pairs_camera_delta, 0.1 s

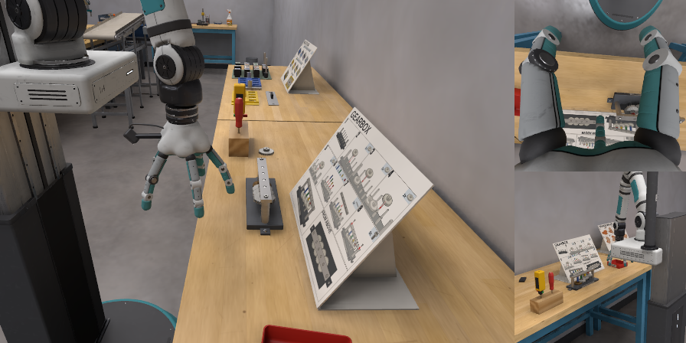R -146 36 731, -3 90 44, 73 -27 62, 158, tips 0 -90 147, 86 -28 147, 53 73 147, -53 73 147, -85 -28 147. Base. Camera 1372, 3 -89 -44

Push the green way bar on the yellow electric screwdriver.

position x=+21 y=-19 z=+47 rotation rx=+0.3 ry=+10.3 rz=+5.1 thumb thumb_x=+0 thumb_y=+0 thumb_z=+0 index index_x=+0 index_y=+0 index_z=+0
